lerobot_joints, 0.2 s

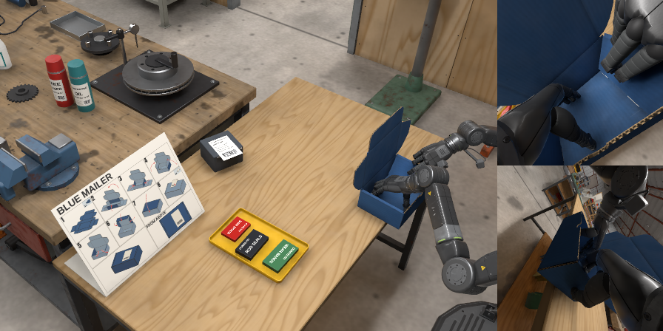R joints 32 36 -38 104 61 -45 -53, 515 -93 849, 56 14 -82, 13 96 25, 29, tips 15 26 123, 24 72 125, 6 68 125, -10 41 62, -21 40 56. L joints 40 13 -44 95 13 -81 36, 529 43 816, 2 0 -100, -98 17 -2, 92, tips 14 6 125, 21 -101 126, 3 -101 125, -12 -101 121, -28 -101 104. Torso joints 282. Base. Camera 208 1316 2093, 43 -60 -68, -81 -59 0
{"right_j1.pos": 32.1, "right_j2.pos": 36.0, "right_j3.pos": -38.3, "right_j4.pos": 104.3, "right_j5.pos": 61.3, "right_j6.pos": -45.4, "right_j7.pos": -53.2, "right_grip.pos": 31, "right_thumb_x.pos": 14.8, "right_thumb_y.pos": 26.0, "right_thumb_z.pos": 123.4, "right_index_x.pos": 23.8, "right_index_y.pos": 72.2, "right_index_z.pos": 125.1, "right_middle_x.pos": 6.1, "right_middle_y.pos": 68.4, "right_middle_z.pos": 125.1, "right_ring_x.pos": -9.8, "right_ring_y.pos": 40.7, "right_ring_z.pos": 62.4, "right_little_x.pos": -21.4, "right_little_y.pos": 40.0, "right_little_z.pos": 56.3, "left_j1.pos": 39.5, "left_j2.pos": 13.5, "left_j3.pos": -44.5, "left_j4.pos": 95.5, "left_j5.pos": 13.3, "left_j6.pos": -80.9, "left_j7.pos": 36.3, "left_grip.pos": 96, "left_thumb_x.pos": 14.3, "left_thumb_y.pos": 6.4, "left_thumb_z.pos": 124.7, "left_index_x.pos": 20.9, "left_index_y.pos": -100.7, "left_index_z.pos": 125.9, "left_middle_x.pos": 3.5, "left_middle_y.pos": -101.3, "left_middle_z.pos": 124.9, "left_ring_x.pos": -12.4, "left_ring_y.pos": -101.4, "left_ring_z.pos": 121.4, "left_little_x.pos": -28.0, "left_little_y.pos": -101.4, "left_little_z.pos": 104.0, "t1.pos": 281.9, "forward.pos": 0.0, "left.pos": 0.0, "turn_left.pos": 0.0}

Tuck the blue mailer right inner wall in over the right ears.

{"right_j1.pos": 31.2, "right_j2.pos": 36.7, "right_j3.pos": -37.5, "right_j4.pos": 103.4, "right_j5.pos": 65.1, "right_j6.pos": -43.1, "right_j7.pos": -56.0, "right_grip.pos": 16, "right_thumb_x.pos": 15.9, "right_thumb_y.pos": 33.5, "right_thumb_z.pos": 122.4, "right_index_x.pos": 22.8, "right_index_y.pos": 65.7, "right_index_z.pos": 124.1, "right_middle_x.pos": 6.1, "right_middle_y.pos": 59.4, "right_middle_z.pos": 122.6, "right_ring_x.pos": -9.8, "right_ring_y.pos": 40.7, "right_ring_z.pos": 61.4, "right_little_x.pos": -21.3, "right_little_y.pos": 40.0, "right_little_z.pos": 55.9, "left_j1.pos": 39.2, "left_j2.pos": 13.5, "left_j3.pos": -44.6, "left_j4.pos": 94.4, "left_j5.pos": 13.7, "left_j6.pos": -80.5, "left_j7.pos": 36.0, "left_grip.pos": 81, "left_thumb_x.pos": 14.6, "left_thumb_y.pos": -1.0, "left_thumb_z.pos": 126.4, "left_index_x.pos": 20.8, "left_index_y.pos": -100.3, "left_index_z.pos": 126.0, "left_middle_x.pos": 3.7, "left_middle_y.pos": -98.7, "left_middle_z.pos": 126.1, "left_ring_x.pos": -12.5, "left_ring_y.pos": -101.7, "left_ring_z.pos": 121.8, "left_little_x.pos": -27.9, "left_little_y.pos": -101.4, "left_little_z.pos": 104.0, "t1.pos": 281.4, "forward.pos": 0.0, "left.pos": 0.1, "turn_left.pos": 0.0}
